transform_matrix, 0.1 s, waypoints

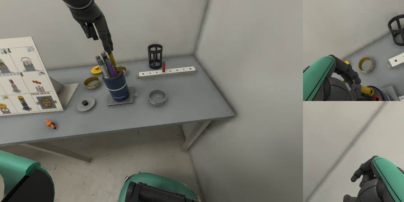R 481 -95 686, 58 0 -82, 82 -1 58, 17, tips 15 24 124, 15 70 126, 6 43 74, -10 40 66, -22 39 60. L 511 255 230, 0 1 -100, -87 -49 0, 6, tips 15 -36 124, 24 -56 125, 6 -57 125, -10 -42 56, -22 -42 51. Base. Head 13 38. Camera 187 19 388, 60 18 -78, 22 -97 -5
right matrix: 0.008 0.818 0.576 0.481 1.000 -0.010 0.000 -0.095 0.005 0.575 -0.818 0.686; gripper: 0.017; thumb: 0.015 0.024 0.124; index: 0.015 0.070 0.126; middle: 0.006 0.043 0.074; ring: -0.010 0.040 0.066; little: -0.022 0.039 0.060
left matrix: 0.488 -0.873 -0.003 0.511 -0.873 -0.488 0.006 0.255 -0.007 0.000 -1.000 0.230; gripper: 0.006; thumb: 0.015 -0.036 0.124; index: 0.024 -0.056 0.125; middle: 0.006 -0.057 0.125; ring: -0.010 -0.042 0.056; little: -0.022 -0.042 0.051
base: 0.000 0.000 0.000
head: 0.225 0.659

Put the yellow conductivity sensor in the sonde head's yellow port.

right matrix: 0.007 0.822 0.569 0.480 1.000 -0.009 0.001 -0.096 0.005 0.569 -0.822 0.687; gripper: 0.018; index: 0.015 0.070 0.125; ring: -0.010 0.041 0.066; little: -0.021 0.039 0.060
left matrix: 0.487 -0.873 -0.003 0.511 -0.873 -0.487 0.002 0.255 -0.004 0.002 -1.000 0.226; gripper: 0.000; thumb: 0.016 -0.051 0.119; index: 0.022 -0.049 0.122; middle: 0.005 -0.049 0.122; ring: -0.010 -0.041 0.057; little: -0.022 -0.042 0.050
base: 0.000 -0.001 0.000
head: 0.218 0.657
